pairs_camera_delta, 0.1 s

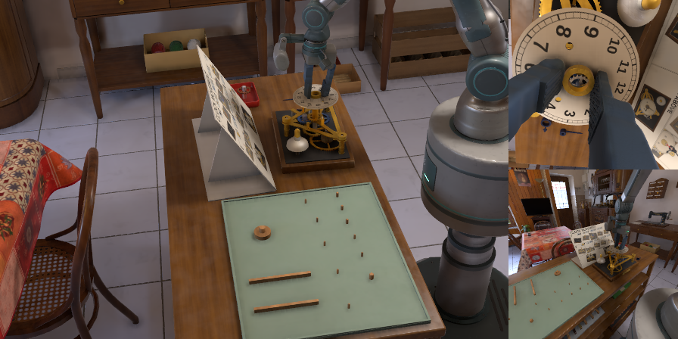R 162 -222 2019, -4 80 61, -100 2 -8, 31. Base. Camera 1242, -5 -79 -61

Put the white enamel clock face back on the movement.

position x=-2 y=+10 z=+8 rotation rx=+0.2 ry=+1.9 rz=-2.4 grip=-31 | base forward=+0 left=+0 turn_left=+0.0
